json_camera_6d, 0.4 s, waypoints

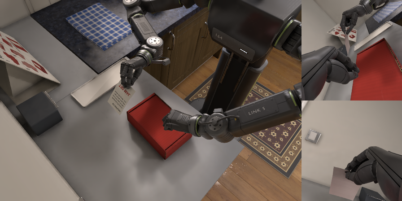R -80 -52 847, -31 95 -2, -51 -19 -84, 0, tips 12 35 104, 20 43 105, 5 45 104, -9 36 47, -18 36 42. L 64 82 822, -32 40 86, 82 58 3, 0, tips 13 -35 104, 20 -41 105, 5 -41 105, -9 -34 51, -18 -34 46. Base. Camera 841, 2 -57 -82
{"right": {"position": [-0.080, -0.052, 0.847], "rotation": [0.799, 0.250, -0.547, -0.513, -0.191, -0.837], "gripper": 0.000, "thumb": [0.012, 0.035, 0.104], "index": [0.020, 0.043, 0.105], "middle": [0.005, 0.045, 0.104], "ring": [-0.009, 0.036, 0.047], "little": [-0.018, 0.036, 0.042]}, "left": {"position": [0.064, 0.082, 0.822], "rotation": [0.481, -0.714, 0.508, 0.817, 0.575, 0.034], "gripper": 0.000, "thumb": [0.013, -0.035, 0.104], "index": [0.020, -0.041, 0.105], "middle": [0.005, -0.041, 0.105], "ring": [-0.009, -0.034, 0.051], "little": [-0.018, -0.034, 0.046]}, "base": [0.000, 0.000, 0.000]}

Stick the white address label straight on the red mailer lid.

{"right": {"position": [0.028, -0.004, 0.832], "rotation": [0.782, 0.232, -0.579, -0.539, -0.216, -0.814], "gripper": 0.000, "thumb": [0.014, 0.045, 0.100], "index": [0.019, 0.037, 0.103], "middle": [0.005, 0.040, 0.102], "ring": [-0.009, 0.036, 0.046], "little": [-0.018, 0.035, 0.043]}, "left": {"position": [0.064, 0.082, 0.822], "rotation": [0.482, -0.714, 0.508, 0.817, 0.575, 0.034], "gripper": 0.000, "thumb": [0.012, -0.038, 0.103], "index": [0.019, -0.039, 0.104], "middle": [0.005, -0.041, 0.105], "ring": [-0.009, -0.034, 0.051], "little": [-0.018, -0.034, 0.046]}, "base": [0.000, 0.000, 0.000]}
